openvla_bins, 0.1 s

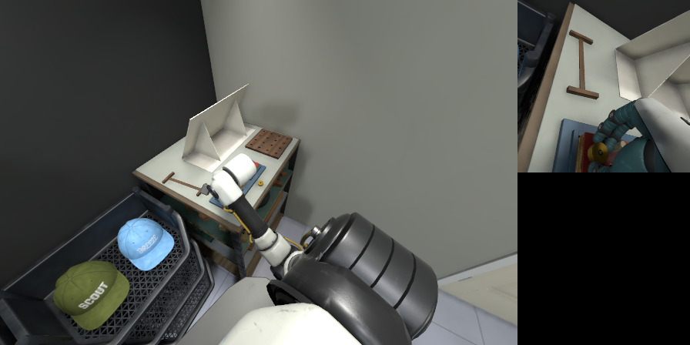R -131 75 669, -1 69 72, -63 -56 53, 19, tips 15 30 124, 24 65 126, 6 63 125, -9 40 58, -22 40 53. Base. Head -46 45. Camera 603, 1 -70 -72

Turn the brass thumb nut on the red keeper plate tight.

128 128 128 128 105 104 58 128 128 128 128 128 128 128 128 128 128 128 128 128 128 128 128 128 128 128 128
